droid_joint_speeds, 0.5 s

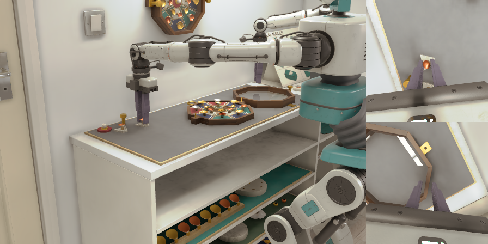R joints 103 35 -112 71 105 -80 -16, 569 -263 74, 0 0 -100, 75 -66 0, 27. L joints 89 41 -97 44 95 -84 -86, 598 431 34, 0 0 -100, -100 -1 0, 21. Torso joints 256. Base. Camera -614 1419 550, 67 -67 -32, -71 -71 -1

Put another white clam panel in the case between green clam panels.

[0.00, 0.00, 0.00, 0.00, 0.00, 0.00, 0.00, 0.79, 0.15, 0.07, 0.03, 0.39, -0.03, -0.14, 0.30, 0.88, 0.002, 0.000, 0.000, 0.000]
